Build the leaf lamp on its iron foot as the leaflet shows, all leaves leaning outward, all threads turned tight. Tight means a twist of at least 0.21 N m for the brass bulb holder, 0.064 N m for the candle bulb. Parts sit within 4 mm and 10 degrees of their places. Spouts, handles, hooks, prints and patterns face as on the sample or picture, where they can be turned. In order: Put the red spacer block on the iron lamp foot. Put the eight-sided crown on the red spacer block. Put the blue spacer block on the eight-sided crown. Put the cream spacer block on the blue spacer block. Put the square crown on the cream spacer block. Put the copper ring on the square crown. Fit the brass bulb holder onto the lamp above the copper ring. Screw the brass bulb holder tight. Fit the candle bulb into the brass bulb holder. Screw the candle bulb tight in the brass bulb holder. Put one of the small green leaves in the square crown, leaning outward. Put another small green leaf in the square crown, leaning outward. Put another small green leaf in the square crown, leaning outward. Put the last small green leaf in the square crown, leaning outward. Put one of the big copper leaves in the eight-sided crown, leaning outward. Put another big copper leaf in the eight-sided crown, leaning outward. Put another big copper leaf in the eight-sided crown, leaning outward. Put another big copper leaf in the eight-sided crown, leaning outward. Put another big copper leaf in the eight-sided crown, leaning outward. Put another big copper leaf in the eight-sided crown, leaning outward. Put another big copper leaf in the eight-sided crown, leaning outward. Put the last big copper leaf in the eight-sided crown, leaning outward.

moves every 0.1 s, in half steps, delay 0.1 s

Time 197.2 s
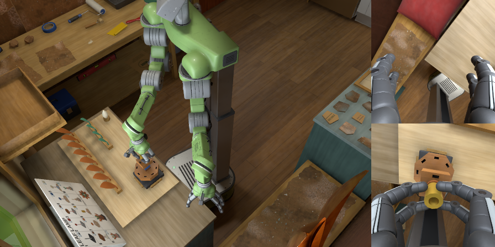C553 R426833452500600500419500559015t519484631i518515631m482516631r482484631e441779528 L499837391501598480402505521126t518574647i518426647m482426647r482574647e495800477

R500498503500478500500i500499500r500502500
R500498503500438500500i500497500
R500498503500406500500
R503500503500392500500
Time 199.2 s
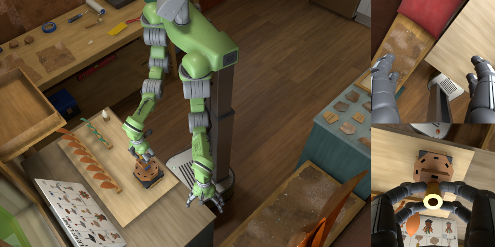C553 R426833452500600500586500450017t519484631i518517630m482517631r482483630e440792525 L499837391501598480402505521126t518574647i518426647m482426647r482574647e495800477

R501500504500392500500e499502499
R501500504500392500500e499500499
R500498503500392500500e499496499
R500500503500392500500e499500499
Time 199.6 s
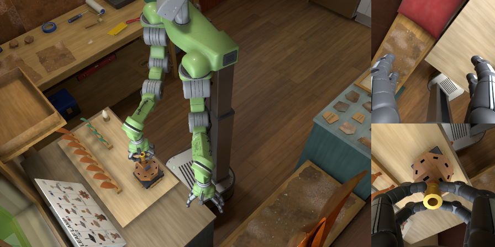C553 R426833452500600500597500524017t519484631i518517630m482517631r482483630e440793525 L499837391501598480402505521126t518574647i518426647m482426647r482574647e495800477

R500498503499392501500t500504499i500496500m500495500r500505500e499500499
R501500504499390501500e500500500
R503498503500414500500t500504500i500496500m500495500
R503500503500456500500t500503500i500496500m500495500r500505500
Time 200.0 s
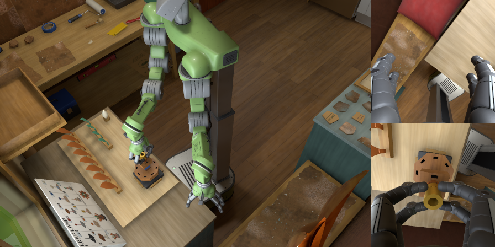C553 R426834452500600500553500585012t519486630i518514630m482514631r482487630e440793525 L499837391501598480402505521126t518574647i518426647m482426647r482574647e495800477

R500498503500510500500t500503500i500496500m500495500r500505500
R500498503500564500500t500503500i500496500m500495500
R500498503500600500500t500504500i500495500m500495500r500500501
R501498504499612501500t500504500m500495499r500499500
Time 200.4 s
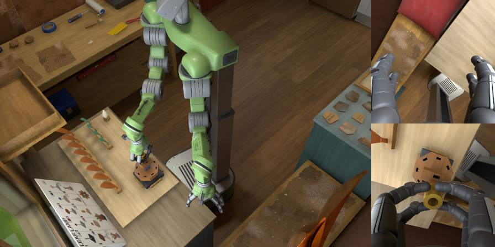C553 R426834452500600501553499585004t519490630i518510630m482509631r482492630e440792525 L499837391501598480402505521126t518574647i518426647m482426647r482574647e495800477

R501498504499612501500t500504500i500495500
R500500503500610500500t500500499i500499500m500498499r500501500
R500500503500612500500t500502498i500496498m500495497r500505498
R500500503500612500500t500505497i500493496m500492495r500509496
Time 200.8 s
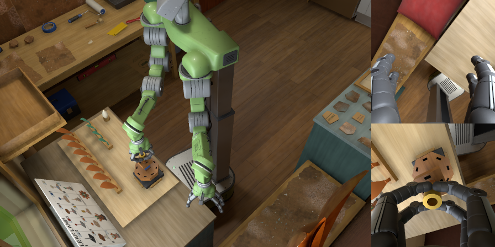C553 R426834452500600500597500522000t519492631i518507631m482506631r482491631e440787526 L500837391501598480402505521126t518574647i518426647m482426647r482574647e495800477

R500500503500612500500t500506496i500492495m500490494r500510495
R499498504499612499500r500509495
R500498506500612500500
R500498506500612500500e501490501
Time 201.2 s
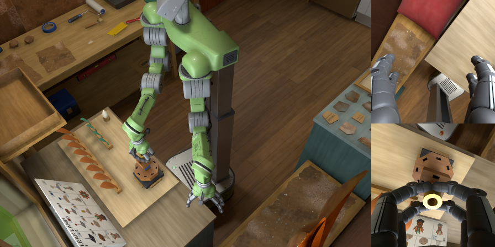C553 R426834452500600500584500446000t519492630i518506630m482507631r482493630e441783527 L499837391501598480402505521126t518574647i518426647m482426647r482574647e495800477

R501498504500610500500i500492495
R501498504500612500500
R501498504500612500500e500490500
R501498504499612501500
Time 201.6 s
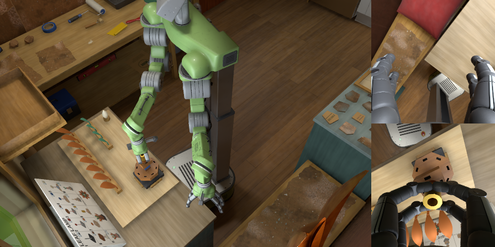C553 R426834452500600500521500402000t519492630i518506630m482507631r482493630e441780527 L499837391501598480402505521126t518574647i518426647m482426647r482574647e495800477

R501498504500610500500e500504500 Le500500497
R501498504500612500500
R503498506500612500500
R503498506500612500500
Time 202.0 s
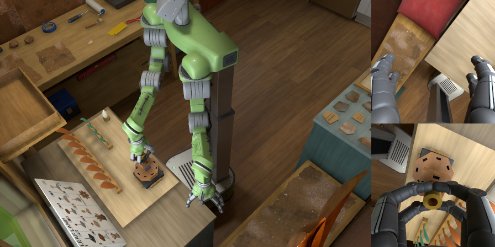C553 R426834452500600500445500416000t519492630i518506630m482507631r482493630e441779527 L499837391501598480402505521126t518574647i518426647m482426647r482574647e495800477

R501498504500612500500
R501498504499612501500
R503498503499610501500
R503498503500610500500
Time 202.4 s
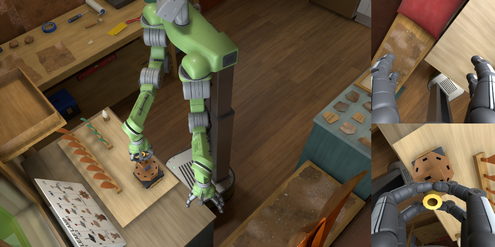C553 R426834452500600500402500480000t519492630i518506630m482507631r482493630e441774528 L499837391501598480402505521126t518574647i518426647m482426647r482574647e495800477

R503498503499612499500
R503498503500612500500
R503498503499590501500
R503498503499546501500
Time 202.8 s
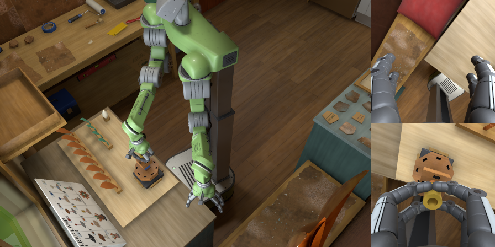C553 R426834452500600500417500555000t519492630i518506630m482507631r482493630e441773528 L499837391501598480402505521126t518574647i518426647m482426647r482574647e495800477

R503498503500514500500
hold
hold
hold
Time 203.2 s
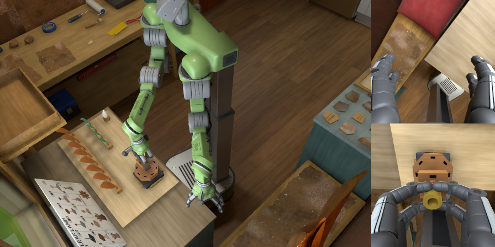C553 R426834452500600501430500572000t519492630i518506630m482507631r482493630e441773528 L499837391501598480402505521126t518574647i518426647m482426647r482574647e495800477

Rt500504497i500494496m500492495r500507496
Rt500499499i500500498m500499497r500500498
Rt500493501i500508500m500507499r500493500
Rt500491501i500510501m500510500r500490501
Rt500491501i500510501m500510500r500490501
Rt500496500i500508501
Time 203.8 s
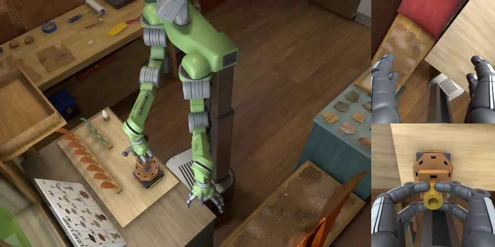C553 R426834452500600501430500571009t519487631i518512630m482511630r482488630e441773528 L499837391501598480402505521126t518574647i518426647m482426647r482574647e495800477

Rt500499500i500503500m500502500r500498500
Ri500500499
R500500503500476500500t500501500i500498500r500501500
R500500503500436500500
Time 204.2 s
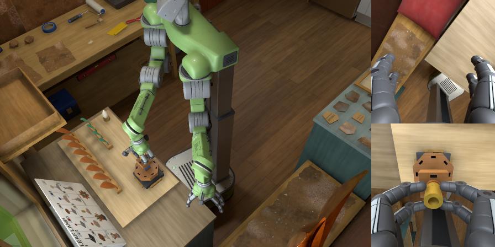C553 R426834452500600501430500571019t519483631i518518631m482517630r482483631e441773528 L499837391501598480402505521126t518574647i518426647m482426647r482574647e495800477

R500498503500404500500
R500498503499392499500
R501498504499388499500
R501500504500388500500
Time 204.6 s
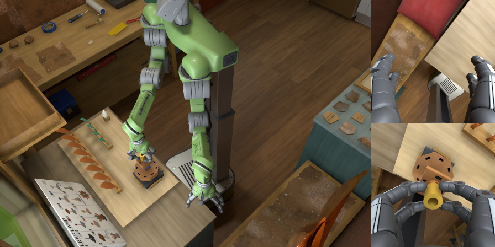C553 R426834452500600501402500522017t519484631i518516631m482517630r482483631e441775528 L499837391501598480402505521126t518574647i518426647m482426647r482574647e495800477

R500498503499390501500
R501498501500392500500
R501498501500390500500
R501500501500388500500
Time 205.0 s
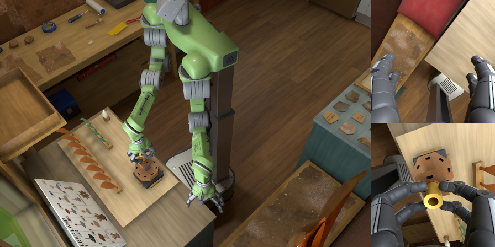C553 R426834452500600500415500447017t519484631i518516631m482517630r482483631e441779528 L499837391501598480402505521126t518574647i518426647m482426647r482574647e495800477

R500500503500390500500
R501498504500390500500
R501498504500390500500
R500498503500390500500
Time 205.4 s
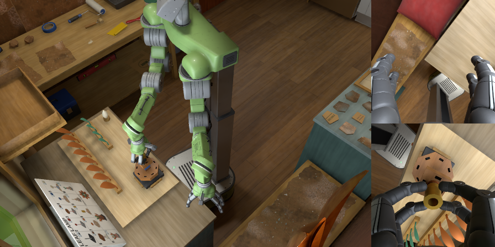C553 R426834452500600500478500402017t519484631i518516631m482517630r482483631e441782527 L499837391501598480402505521126t518574647i518426647m482426647r482574647e495800477

R500498503500392500500
R500500503500390500500
R500500503500390500500
R501498501500390500500
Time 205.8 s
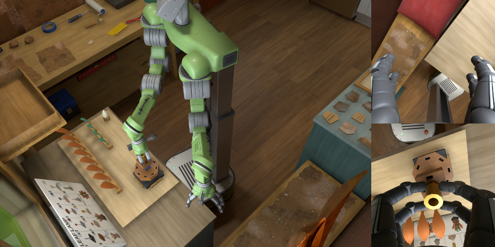C553 R426834452500600500553500415017t519484631i518516631m482517630r482483631e441786527 L499837391501598480402505521126t518574647i518426647m482426647r482574647e495800477

R501498501500390500500
R501498504500390500500
R501498504500390500500
R500498503500390500500
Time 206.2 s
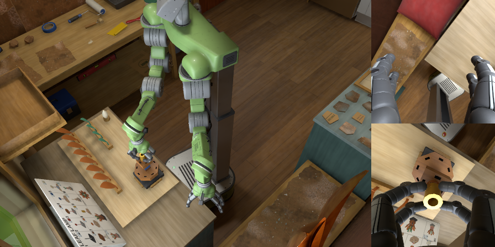C553 R426834452500600500597500477017t519484631i518516631m482517630r482483631e440789526 L499837391501598480402505521126t518574647i518426647m482426647r482574647e495800477

R501498501500390500500
R500498503500390500500
R500498503500390500500t500505500i500495500m500495500r500505500e499508496
R500500503500390500500e499502499
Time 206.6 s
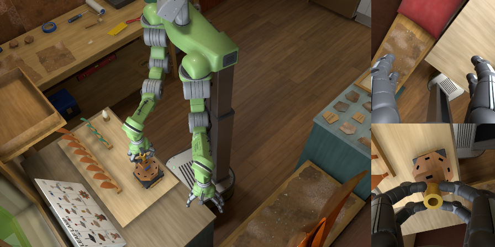C553 R426834452500600500586500552017t519484631i518516631m482517630r482483631e440792525 L499837391501598480402505521126t518574647i518426647m482426647r482574647e495800477

R503500503500414500500i500495500m500495500r500505500e500498500
R501500504500454500500t500503500i500495500m500495500r500505500
R501498504499510501500t500503500i500495500m500495500r500505500
R500498503499564501500t500504500i500495500m500499500r500505500
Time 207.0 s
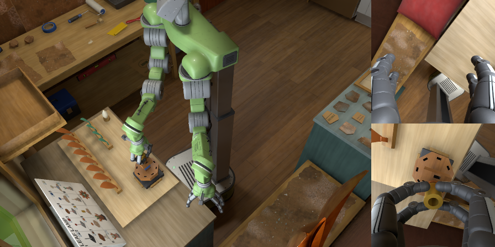C553 R426834452500600501543499590006t519489631i518511631m482511631r482489631e440792525 L499837391501598480402505521126t518574647i518426647m482426647r482574647e495800477

R500500503500600500500t500500499i500499499m500499499r500501499
R500500503500610500500t500502498i500496497m500495497r500504497
R501498504500612500500t500504497i500493496m500491496r500507496
R500498503500612500500t500505497i500491495m500490495r500508495
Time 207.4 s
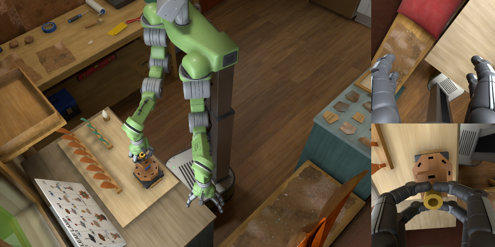C553 R426834452500600500585500552001t519491630i518507630m482510630r482492630e440789526 L499837391501598480402505521126t518574647i518426647m482426647r482574647e495800477

R500496503500612500500m500492496r500508496
R500496503499612501500
R500496503499612501500t500504498
R500496503500612500500
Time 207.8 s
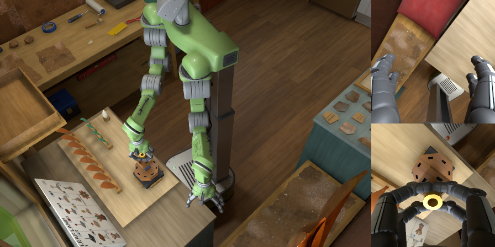C553 R426834452500600500597500476000t519493629i518506630m482508630r482493630e440785527 L500837391501598480402505521126t518574647i518426647m482426647r482574647e495800477

R500498503499612499500e499486501
R500498503500612500500m500491496r500508496
R500498503500612500500
R501498504500610500500e500494500
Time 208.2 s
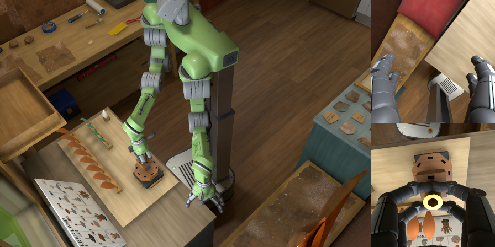C553 R426834452500600500551500414000t519493629i518506630m482508630r482493630e441781527 L499837391501598480402505521126t518574647i518426647m482426647r482574647e495800477

R501498504500612500500i500492495
R501498504500612500500r500509495
R501498504499612499500
R501498504497612500500
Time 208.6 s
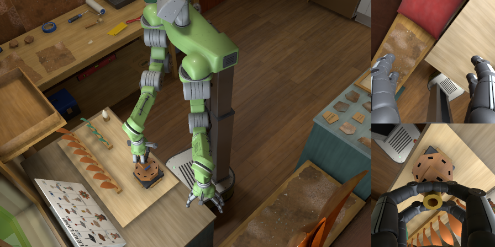C553 R426834452500600501475500403000t519493630i518506630m482508630r482493630e441778527 L499837391501598480402505521126t518574647i518426647m482426647r482574647e495801477

R501498504500612500500
R501498504500612500500
R501498504500612500500t499504498
R501498504500610500500
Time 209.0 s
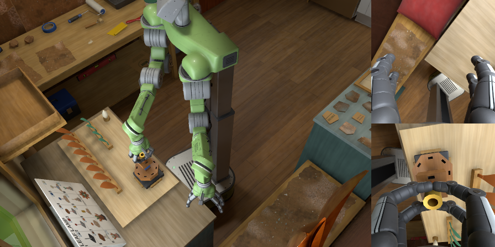C553 R426834452500600500413500450000t519493630i518505631m482508630r482494631e441774528 L499837391501598480402505521126t518574647i518426647m482426647r482574647e495801477

R501498504500612500500
R501498504497612500500i500492495
R501498504499612501500
R501498504500612500500
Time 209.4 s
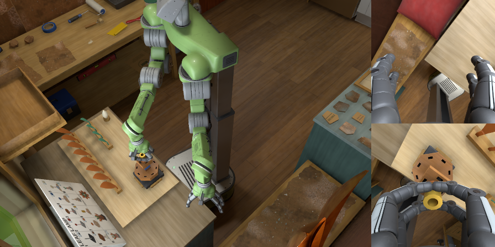C553 R426834452500600500403500526000t519493630i518505631m482508631r482494631e441773528 L499837391501598480402505521126t518574647i518426647m482426647r482574647e495800477

R501498504500588500500
R501498504499546501500
R501498504499514501500
hold
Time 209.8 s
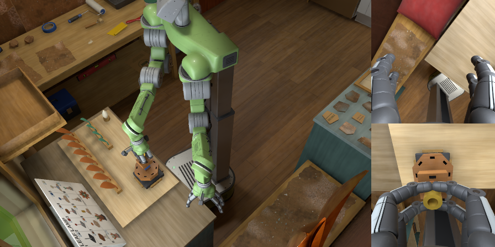C553 R426834452500600500434500575000t519493630i518505631m482508631r482494631e441773528 L499837391501598480402505521126t518574647i518426647m482426647r482574647e495801477

hold
Ri500494495m500492495r500507495
Rt500499499i500501498m500499498r500500498
Rt500493501i500508500m500506500r500493500
Rt500491501i500511500m500509500r500490500
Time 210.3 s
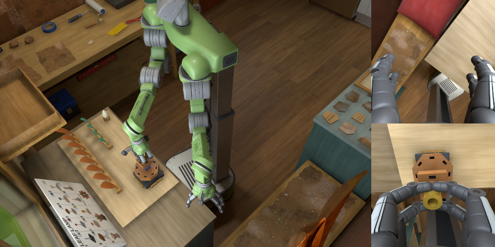C553 R426834452500600500435500576000t519492630i518506630m482508630r482493630e441773528 L499837391501598480402505521126t518574647i518426647m482426647r482574647e495801477

Rt500491502i500512501m500510501r500490501
Rt500496500m500506500r500493500
R501500501i500503500m500502500r500498500
Ri500499500
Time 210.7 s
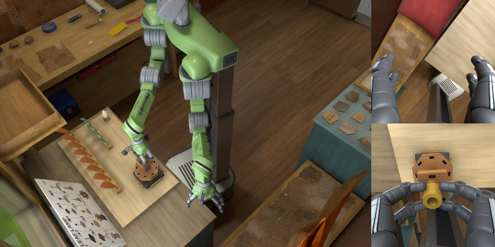C553 R426834452500600500435500576019t519483631i518518631m482517630r482483631e441773528 L499837391501598480402505521126t518574647i518426647m482426647r482574647e495800477

R501498501500476500500
R500498503500434500500i500499500
R500498503500402500500
R500500503500392500500
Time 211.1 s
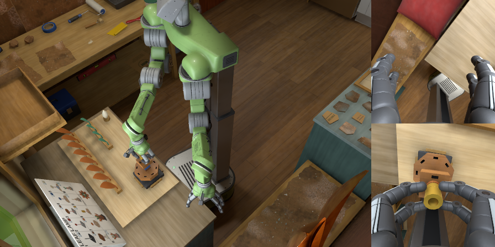C553 R426834452500600500416500554018t519483630i518516631m482517630r482483630e441774528 L499837391501598480402505521126t518574647i518426647m482426647r482574647e495801477

R501498504500390500500
R501500504500388500500
R500498503500386500500
R501498501500388500500
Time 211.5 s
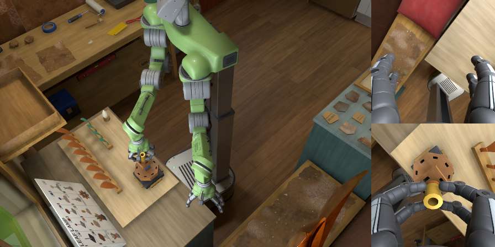C553 R426834452500600500402500479018t519483630i518516631m482517630r482483630e441778528 L499837391501598480402505521126t518574647i518426647m482426647r482574647e495801477

R501498501500388500500
R500500503500390500500
R500498503500388500500
R501498504500388500500
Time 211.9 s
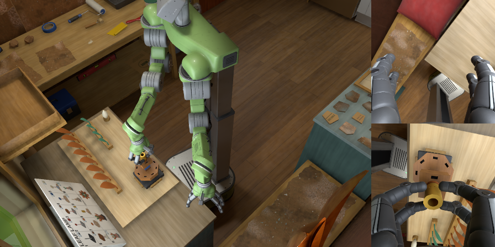C553 R426834452500600500446500416018t519483630i518516631m482517630r482483630e441781527 L499837391501598480402505521126t518574647i518426647m482426647r482574647e495801477

R501500504500388500500
R500500503500390500500
R500498503500388500500
R501498501500388500500
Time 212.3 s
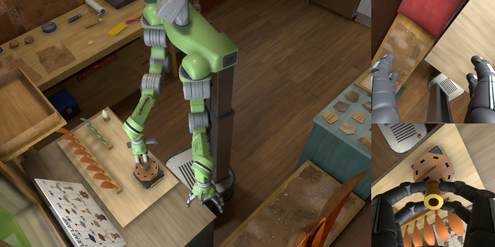C553 R426834452500600500522500402018t519483630i518516631m482517630r482483630e441785527 L499837391501598480402505521126t518574647i518426647m482426647r482574647e495801477

R501498501500388500500
R501498501500388500500
R500498503500388500500
R501498504500390500500
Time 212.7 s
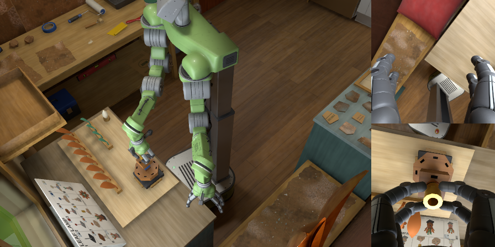C553 R426834452500600500585500447018t519483630i518516631m482517630r482483630e440788526 L499837391501598480402505521126t518574647i518426647m482426647r482574647e495801477

R501498504500390500500
R500498503500388500500
R500500503500388500500
R500500503500388500500
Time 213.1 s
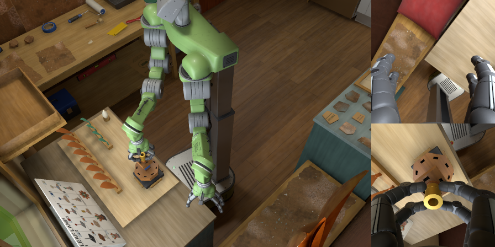C553 R426834452500600500597499523018t519483630i518516631m482517630r482483630e440791525 L499837391501598480402505521126t518574647i518426647m482426647r482574647e495801477

R503500503499390501500t500505500i500495500m500495500r500505500e501504499
R503498503499390501500
R501498504500412500500i500495500r500505500
R500500503500452500500t500503500i500495500m500495500r500505500
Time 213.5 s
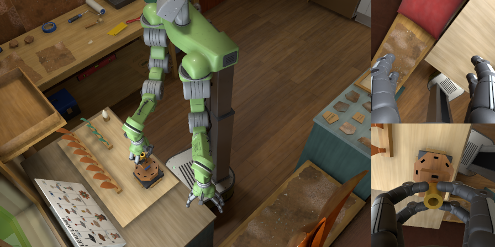C553 R426834452500600500553500585010t519487630i518513631m482513630r482487631e440793525 L499837391501598480402505521126t518574647i518426647m482426647r482574647e495800477

R500498503500510500500t500503500i500495500m500495500r500505500
R500498503500566500500t500503500i500495500m500495500r500505500
R500498503500600500500t500501500i500500499m500501500r500499500
R500500503500610500500t500501499i500497498m500497498r500503498
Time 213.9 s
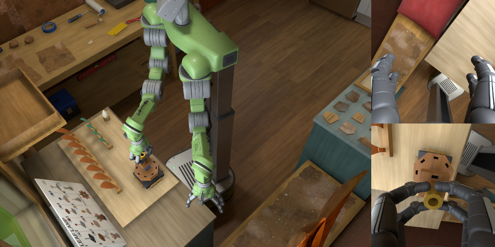C553 R426834452500600500567500574004t519490631i518509632m482510631r482491631e440793525 L499837391501598480402505521126t518574647i518426647m482426647r482574647e495800477

R500500503500612500500t500503497i500493495m500493495r500506495
R500498503500612500500t500504497i500491495m500491495r500508495
R500498503499612501500
R500496503499612501500t500504498i500491495m500492496r500509495
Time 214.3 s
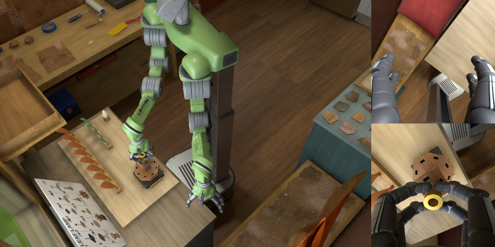C553 R426834452500600500600500505002t519491629i518509631m482507629r482491630e440788526 L499837391501598480402505521126t518574647i518426647m482426647r482574647e495800477

R500496503500612500500i500490495
R500498503500612500500m500494497
R500498503500612500500m500494497r500510495
R500498503500612500500e500488503
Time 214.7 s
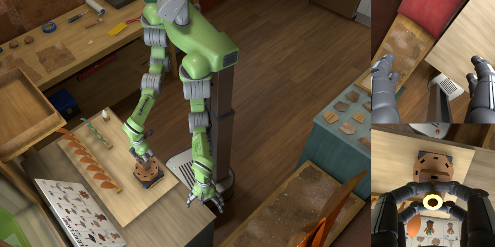C553 R426834452500600500574500432000t519493629i518508631m482506629r482491630e441783527 L499837391501598480402505521126t518574647i518426647m482426647r482574647e495800477

R500498503499612499500t500503499
R500498503499612501500m500494497
R501498504500612500500i500490495e501488501
R501498504500612500500m500494497r500511495e500500500
